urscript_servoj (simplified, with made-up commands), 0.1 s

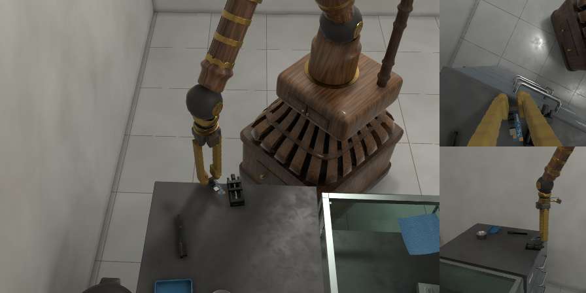R joints -8 28 117 0 36 -70, 740 105 44, -1 -1 -100, -98 20 0, 17. Camera 1306 829 1281, -41 -49 -77, -75 67 -2
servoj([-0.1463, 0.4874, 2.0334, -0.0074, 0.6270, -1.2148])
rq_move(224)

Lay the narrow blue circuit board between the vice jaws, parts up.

servoj([-0.1630, 0.4904, 2.0280, 0.0055, 0.6199, -1.5140])
rq_move(233)
